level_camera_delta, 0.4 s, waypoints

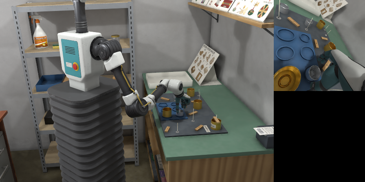R 258 786 1635, 0 100 0, 58 0 82, 69, tips 15 4 125, 24 89 126, 7 88 125, -10 41 65, -21 39 59. Base. Camera 850, -1 37 93, 100 3 0

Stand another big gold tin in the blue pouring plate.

R555476548500500500501t500500500i500500500m500500500r500499501l500500500 B500500500
